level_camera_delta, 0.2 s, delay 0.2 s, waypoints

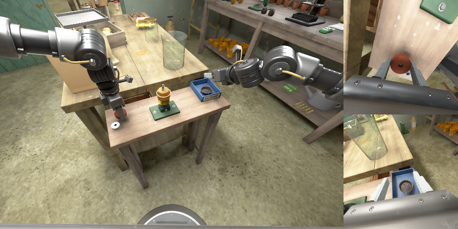R 196 362 565, -28 52 80, 94 0 33, 66. L -229 456 406, 0 100 0, 55 0 -84, 51. Camera 500, 0 76 65, 100 0 0

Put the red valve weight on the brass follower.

R500500500499500500500 L530390510500500500493
